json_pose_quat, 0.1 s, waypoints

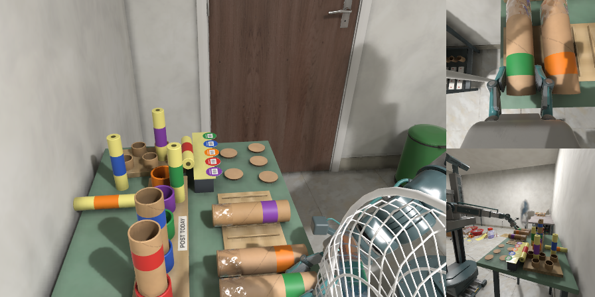R 743 299 35, 71 0 -71, 0 -100 0, 51. Base. Camera 923 722 599, -8 -85 -51, -100 9 0
{"arm": {"position": [0.743, 0.299, 0.035], "rotation": [0.001, 0.924, -0.002, 0.384], "gripper": 0.051}, "base": [0.000, 0.000, 0.000]}

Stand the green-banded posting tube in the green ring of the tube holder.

{"arm": {"position": [0.744, 0.297, 0.083], "rotation": [0.001, 0.924, -0.003, 0.383], "gripper": 0.048}, "base": [-0.001, 0.000, 0.000]}
